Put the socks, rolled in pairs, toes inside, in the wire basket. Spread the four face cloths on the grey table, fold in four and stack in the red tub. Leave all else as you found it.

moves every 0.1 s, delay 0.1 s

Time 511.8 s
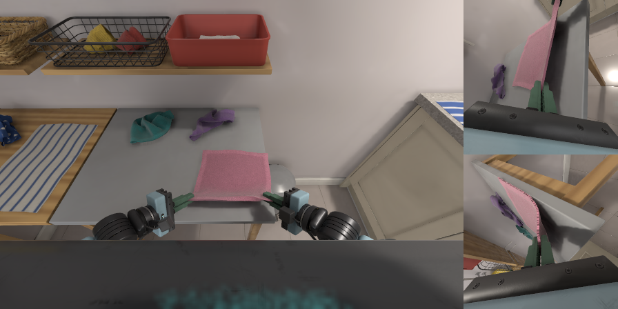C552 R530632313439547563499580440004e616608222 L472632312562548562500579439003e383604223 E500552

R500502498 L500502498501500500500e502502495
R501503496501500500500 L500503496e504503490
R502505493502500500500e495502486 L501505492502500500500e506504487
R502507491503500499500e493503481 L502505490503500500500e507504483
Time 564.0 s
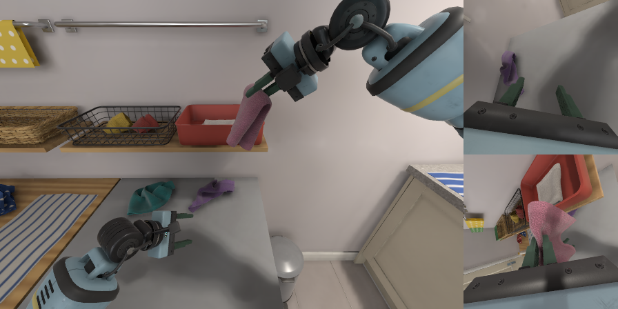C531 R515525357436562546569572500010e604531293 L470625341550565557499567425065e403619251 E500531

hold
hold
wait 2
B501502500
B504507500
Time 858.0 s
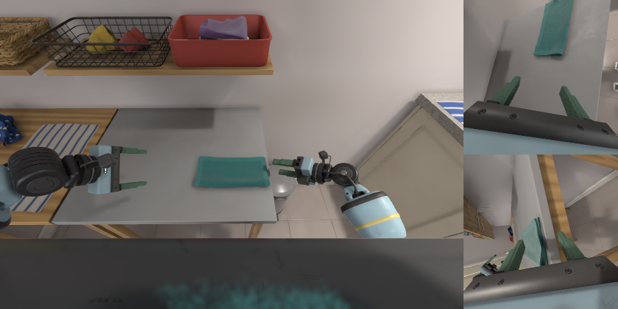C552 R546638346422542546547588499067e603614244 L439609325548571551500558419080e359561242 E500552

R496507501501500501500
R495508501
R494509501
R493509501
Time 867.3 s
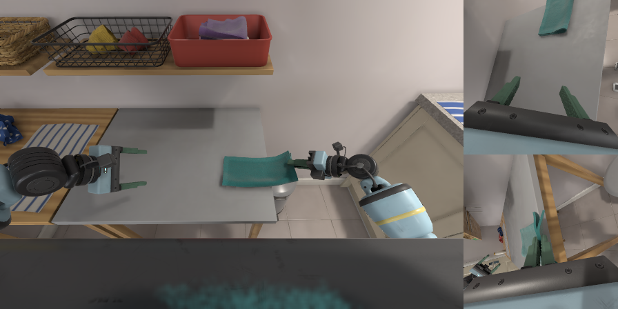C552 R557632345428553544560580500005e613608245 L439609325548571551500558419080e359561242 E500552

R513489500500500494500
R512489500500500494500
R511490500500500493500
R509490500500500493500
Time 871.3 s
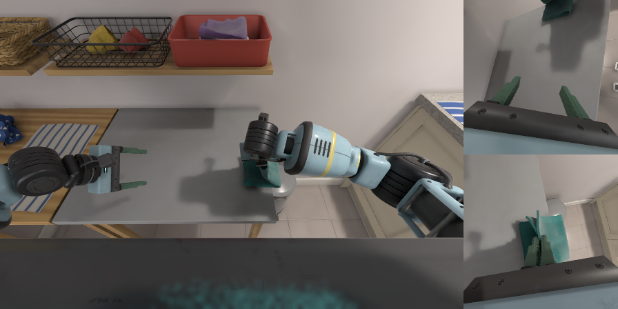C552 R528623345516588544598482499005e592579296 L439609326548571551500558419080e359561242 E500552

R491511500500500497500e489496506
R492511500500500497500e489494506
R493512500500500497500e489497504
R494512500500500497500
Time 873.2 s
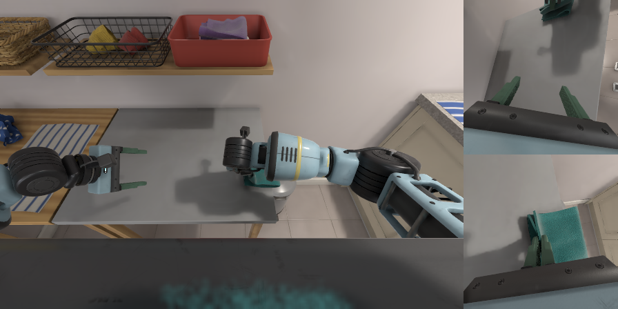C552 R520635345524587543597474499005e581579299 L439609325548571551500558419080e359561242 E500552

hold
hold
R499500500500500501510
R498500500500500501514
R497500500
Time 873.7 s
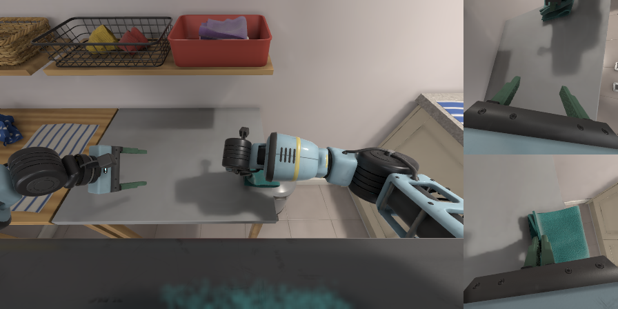C552 R520635345523587543597475499010e580579299 L439609325548571551500558419080e359561242 E500552

R496500500500500499507
R495500500
R494500500
R494500500500500501500
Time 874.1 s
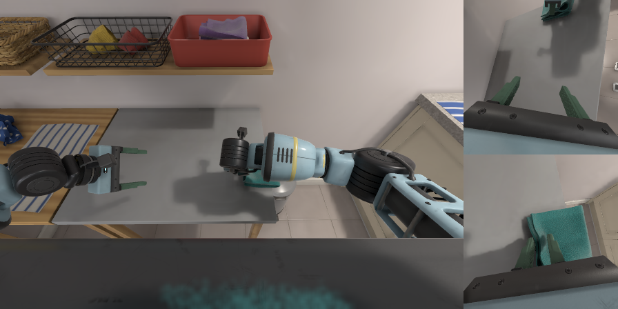C552 R518635345524587543597474499026e578579299 L439609325548571551500558419080e359561242 E500552

R493500500500500502500
R492501500500500502500
R491501500500499502500
R492501500500499503500
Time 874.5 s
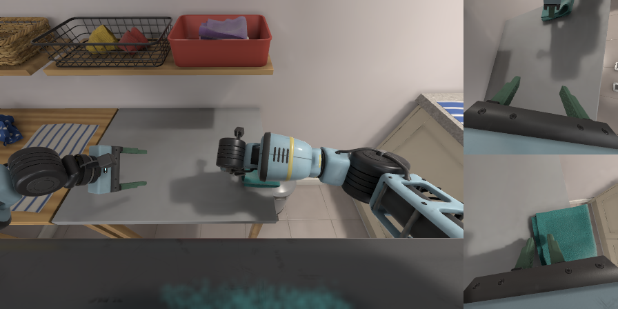C552 R515636345522587543597476499026e576580299 L439609325548571551500558419080e359561242 E500552

R494500500500500503500
R496497499500501503500
R497492499500500504503
R498488499500500504500
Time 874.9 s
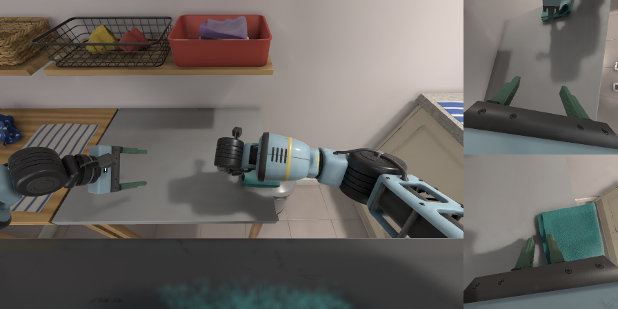C552 R512635345518588544598480499026e576580299 L439609325548571551500558419080e359561242 E500552

R498485499500500505505
R499486499500500506500
R500487499500500506503
R502489499500500506500
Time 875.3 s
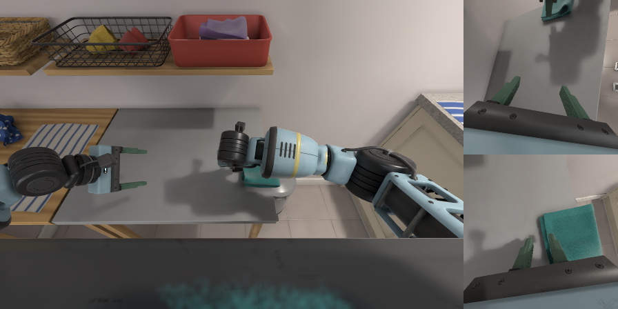C552 R511629345511589544599488500032e579579299 L439609325548571551500558419080e359561242 E500552

R505489499500500507503
R509490499500500508500
R511490499500500509503
R513490499499500510500
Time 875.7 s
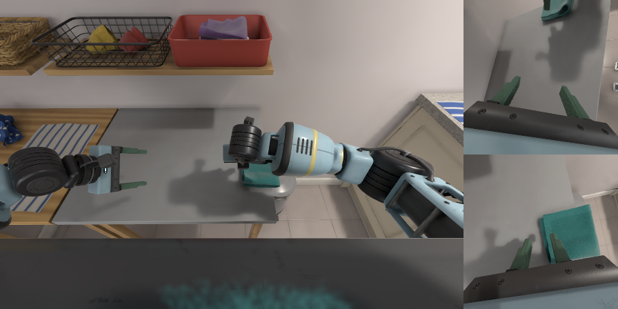C552 R513624344501590544600499500038e586578298 L439609325548571551500558419080e359561242 E500552

R514490499499500510503
R515491499500500510500
R516492499500500510503
R517493500500500511500
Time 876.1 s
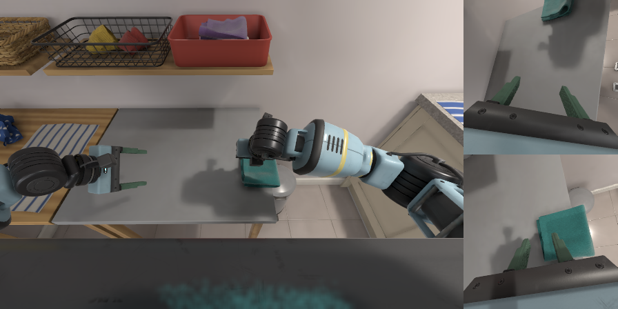C552 R520620343487589544599514499044e598578293 L439609325548571551500558419080e359561242 E500552

R516494500500500511503
R516496499500500510500
R515498499500500509503
R516499499500500509500e524497483
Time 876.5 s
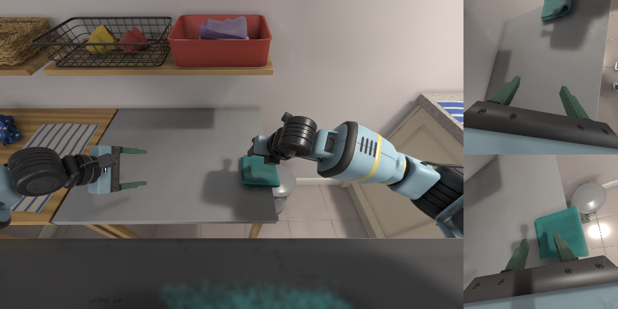C552 R527617343473586544595530499050e610578286 L439609325548571551500558419080e359561242 E500552

R516501499500500510503e523496482
R517502499500500510500
R518503499500500509503
R519505499500500509500
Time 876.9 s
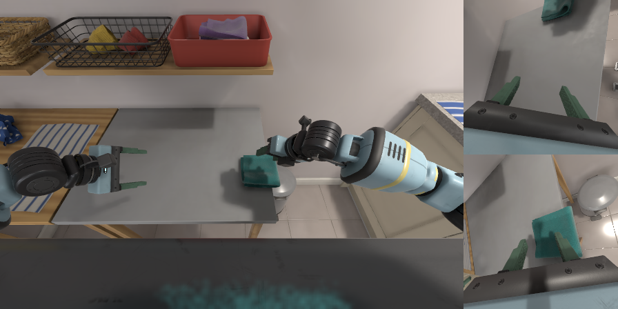C552 R534617343461581544590544499056e621577278 L439609325548571551500559419080e359561242 E500552

R520505499500500510503
R520507499500500510500
R520507499500500509500
R519507499500500509500
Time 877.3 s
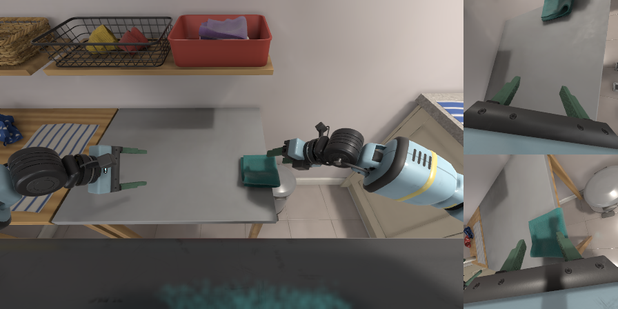C552 R543620342449574544582557499062e629576268 L439609325548571551500558419080e359561242 E500552

R517508500500500509505
R515509499500500509500
R513508499500500509503
R511508499500500508500
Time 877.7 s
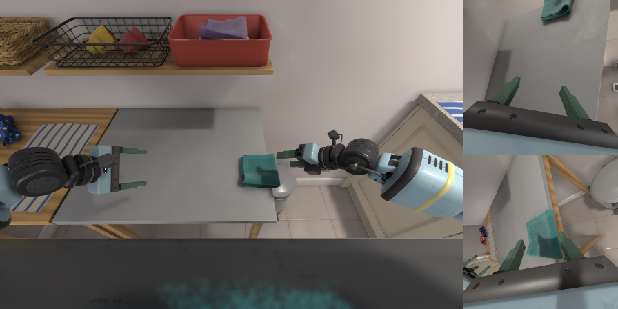C552 R550623342440566545574567500067e634575260 L439609325548571551500558419080e359561242 E500552

R508508500500500507500
R506509500500500508500
R504511500500501508504
R503513500500501508500
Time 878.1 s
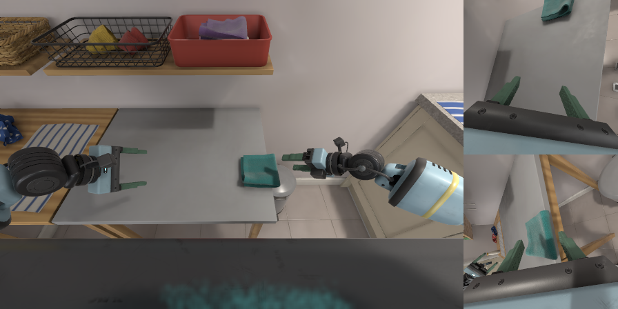C552 R554627341432558545565576500070e635576257 L439609325548571551500558419080e359561242 E500552

R503514500500500508500
R503515500500500508500
R503515500500500508503
R502514500500500507500
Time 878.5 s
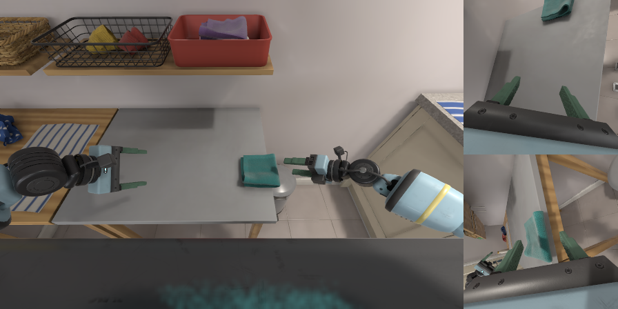C552 R556633342426549546555584499074e633582253 L439609325548571551500558419080e359561242 E500552

R501512500500500505500
R501509500500500503500
R501506500500500502500
hold
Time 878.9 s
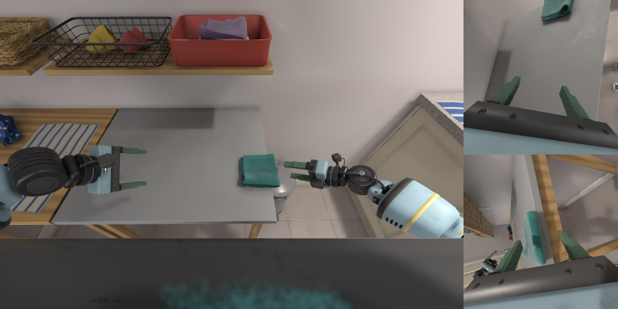C552 R556638342422543545548588499077e630589250 L439609325548571551500558419080e359561242 E500552

R500501499500500501500
hold
hold
R497500501
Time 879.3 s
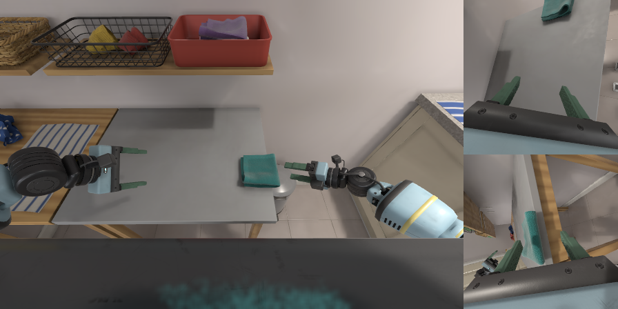C552 R556639341421541545546589500077e629590250 L439609325548571551500558419080e359561242 E500552

R494501502
R491502502
R488502502
R484503503
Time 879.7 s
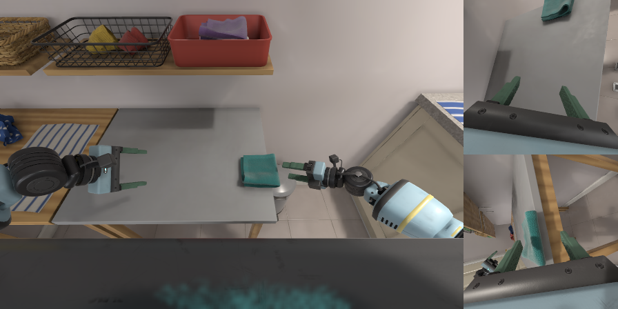C552 R554639342421541545546589500077e628591251 L439609325548571551500558419080e359561242 E500552

R483503503500500499500
R483503503
R483503503
R484504504
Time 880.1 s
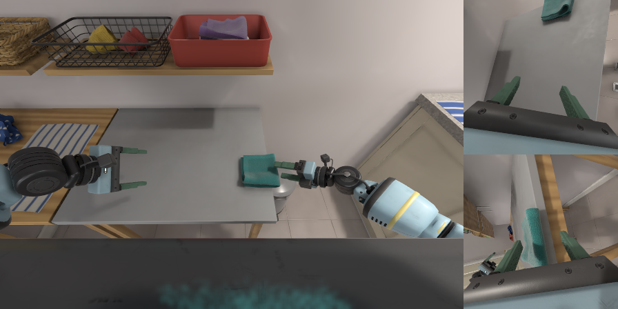C552 R547640343422542545547588499077e626592255 L439609325548571551500558419080e359561242 E500552

R486503503
R489502502
R494501501501501500500
R498501500
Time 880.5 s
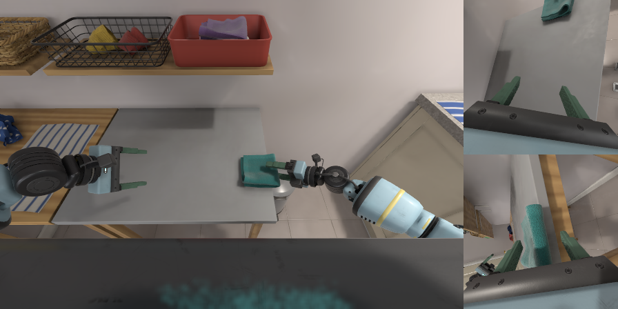C552 R541642345422542545547588499077e623594258 L439609325548571551500558419080e359561242 E500552

R499501500500500500500
hold
R500500500500500500491
hold
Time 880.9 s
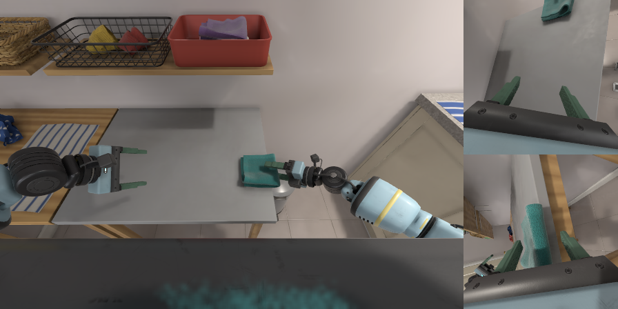C552 R540642345422542546547588500077e622594258 L439609325548571551500558419080e359561242 E500552

hold
R500499500
R500499500500500500489
R501499500
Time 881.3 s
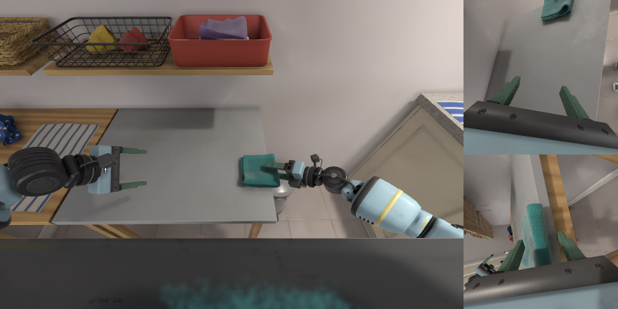C552 R540642345422542546547588500061e622594258 L439609325548571551500558419080e359561242 E500552

R501499500500500500489
R501498500
R501498500500500500489
R501498500
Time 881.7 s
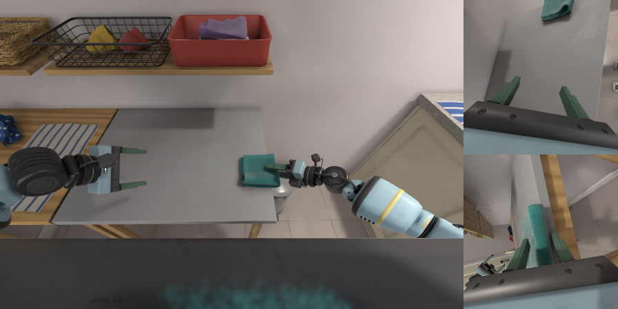C552 R540641345422542546547588500039e623594258 L439609325548571551500558419080e359561242 E500552

hold
hold
R500500500500500500489
R501499500
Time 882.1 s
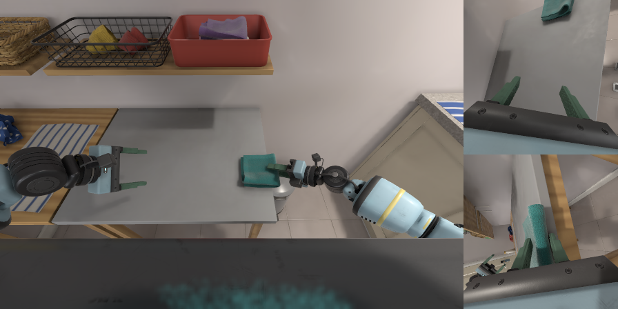C552 R541641345422542546547588500028e623593258 L439609325548571551500558419080e359561242 E500552

hold
hold
R500500500500500500490
R500500500500500500490
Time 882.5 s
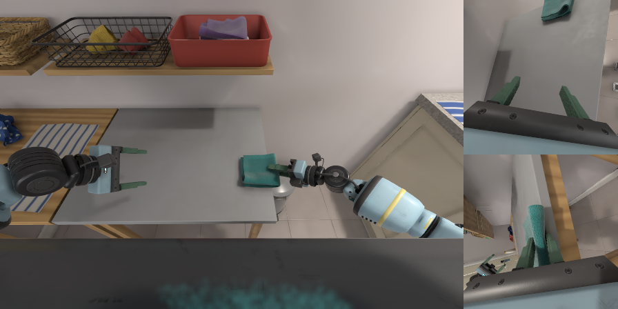C552 R541641345422542546547588500017e623593258 L439609325548571551500558419080e359561242 E500552

R500500500500500500493
R500500500500500500493
R500500500500500500494
R500500500500500500494
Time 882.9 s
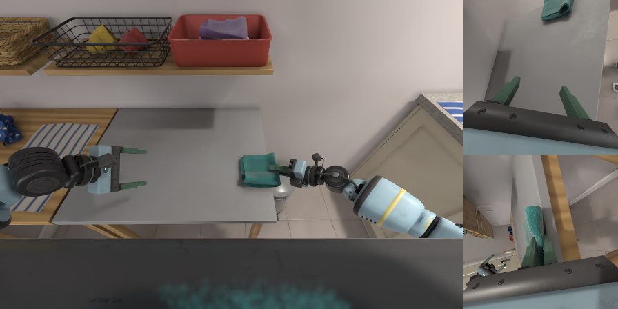C552 R541641345422542546547588500011e623593258 L439609325548571551500558419080e359561242 E500552

R500500500500500500495
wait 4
R500499500
R499497500500500499500
R498494501500500498500
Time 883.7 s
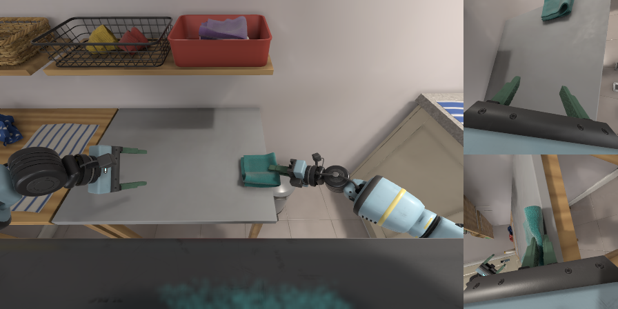C552 R541640345422542546548588500010e623593258 L439609325548571551500558419080e359561242 E500552

R498492501500500497500
R498490500499499496500e508480513
R498488501500499495500
R497486501500500495500
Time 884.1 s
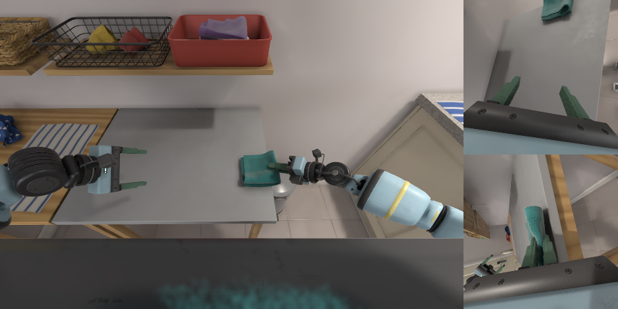C552 R540636345424547546552585500010e626587262 L439609325548571551500558419080e359561242 E500552

R497486500500500495500
R497484501500500495500
R497484501499500496500
R497483501499500496500
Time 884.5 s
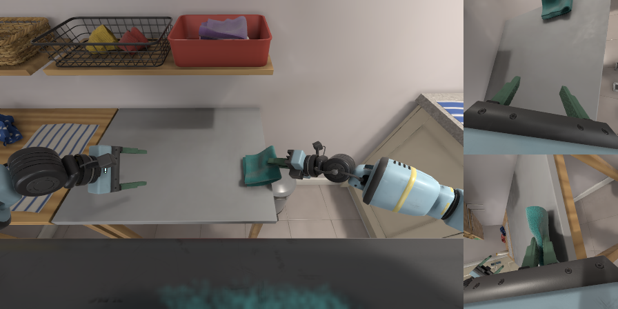C552 R539630346428552546559581500010e628578267 L439609325548571551500558419080e359561242 E500552

R497484500500500497500
R497482501500500497500
R497481501
R497479502500500498500
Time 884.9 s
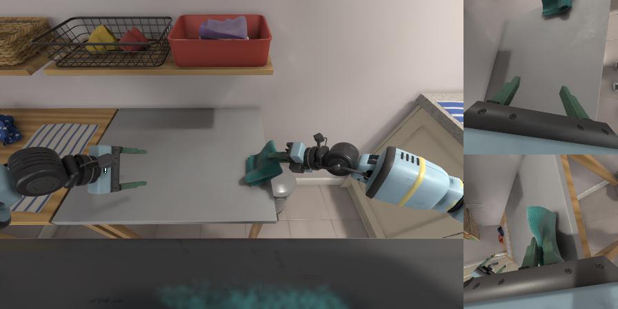C552 R537622346431556546562578499010e629575269 L439609325548571551500558419080e359561242 E500552

R496479502500500497500
R496476502e501489506
R496474502500500498500
R496473501500500498500
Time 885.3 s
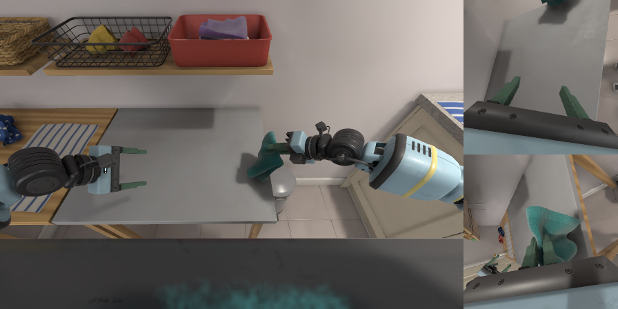C552 R536612347433558546565576499010e630571270 L439609325548571551500558419080e359561242 E500552

R496472502500500498500
R496472502500500498500
R495470502500500498500
R495470502500499498500
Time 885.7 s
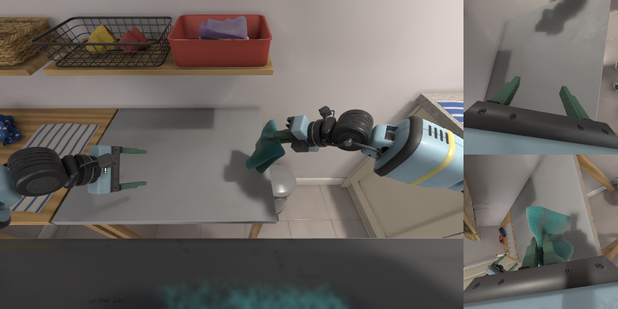C552 R534599347434560546567574499010e629567273 L439609325548571551500558419080e359561242 E500552

R495470503500500498500e498485509
R495469503
R495469502500500499500
R495470502
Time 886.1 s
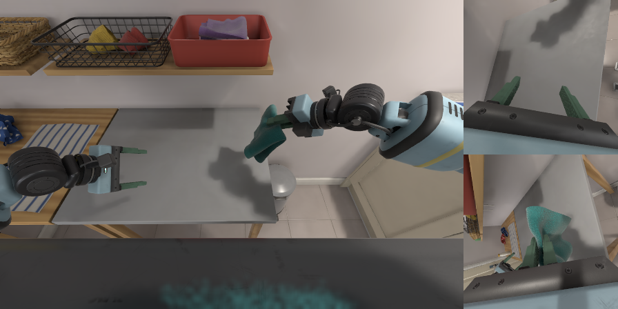C552 R532586349436561546568573499010e628561277 L439609326548571551500558419080e359561242 E500552

R495469503500500499500
R495470503500500499500
R495470503
R495469504
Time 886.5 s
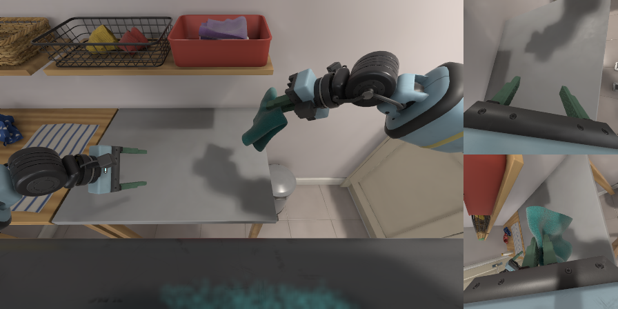C552 R529572350436562546569572499010e626556281 L439609325548571551500558419080e359561242 E500552

R494469504e493483510
R493467505
R493464506
R492462507
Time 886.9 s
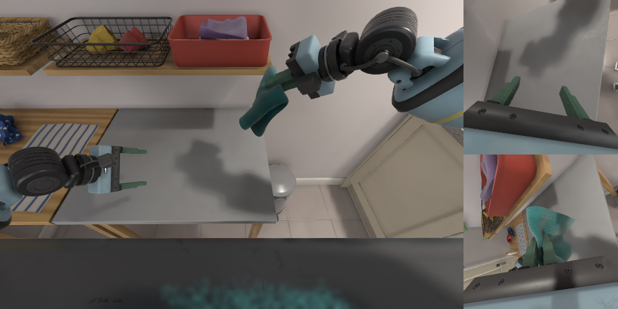C552 R527558352436562545569572499010e623550286 L439609326548571551500558419080e359561242 E500552

R492461508
R492462508
R492461508
R492462508
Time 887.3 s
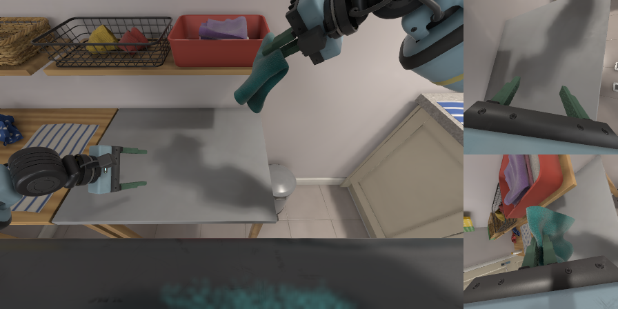C552 R523540355436562545569572499010e617542291 L439609325548571551500558419080e359561242 E500552

R492462508
R492464507
R493467507
R494470507
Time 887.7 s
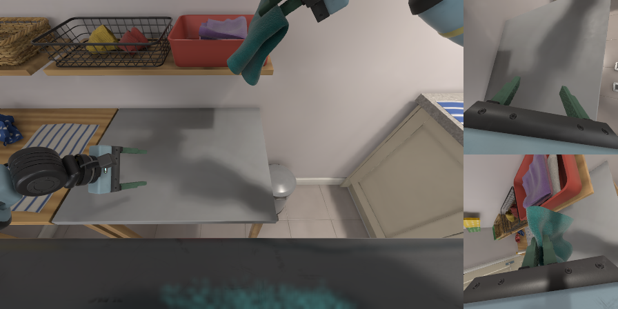C552 R520524358436562545569572499010e609533296 L439609325548571551500558419080e359561242 E500552

R494473507
R495477506501501499500
R496481504
R497488503
